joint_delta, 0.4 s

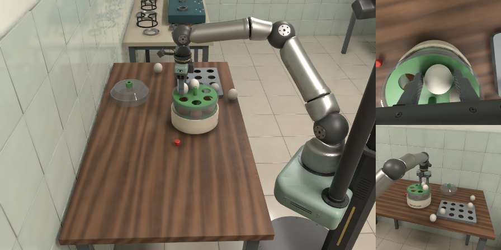R joints 24 47 68 76 -43 84 11, 606 133 155, 0 0 -100, 49 -87 0, 51. Torso joints 404. Base. Camera -155 1086 872, 49 -64 -60, -79 -61 0

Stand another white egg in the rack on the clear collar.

R497491501481509519490500 B500500500
